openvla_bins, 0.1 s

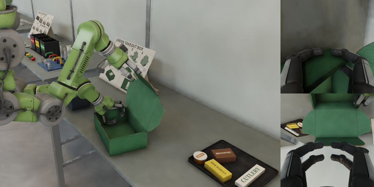R -22 -74 1116, 60 57 56, -40 -39 83, 16, tips 19 -16 130, 18 16 130, -18 16 131, -18 -16 131. L -108 116 1370, 55 56 63, 74 -67 -5, 16, tips 18 16 130, 18 -16 131, -18 -16 131, -18 16 130. Base. Camera 1522, 1 -91 -42

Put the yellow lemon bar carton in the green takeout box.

128 136 114 128 128 128 33 128 128 128 128 128 128 128 128 128 128 128 128 130 119 123 119 129 126 60 128 133 129 128 123 128 128 124 129 128 133 128 128 128 128
